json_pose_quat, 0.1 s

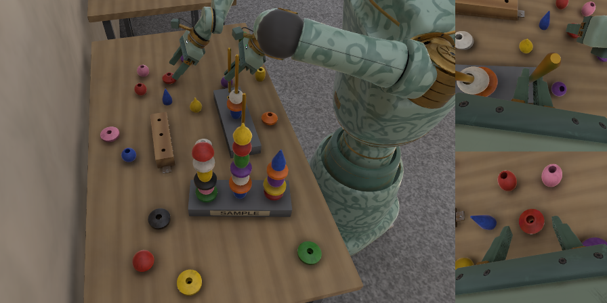R 654 -208 55, 63 10 -77, 16 -99 0, 68. L 479 -76 127, 64 -1 -77, -2 -100 0, 9. Base. Camera 529 777 826, -3 -62 -78, -100 6 0
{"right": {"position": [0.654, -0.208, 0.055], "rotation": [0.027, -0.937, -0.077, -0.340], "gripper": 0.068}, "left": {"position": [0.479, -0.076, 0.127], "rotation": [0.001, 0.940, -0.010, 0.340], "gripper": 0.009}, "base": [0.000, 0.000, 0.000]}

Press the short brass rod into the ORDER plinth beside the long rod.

{"left": {"gripper": 0.000}}
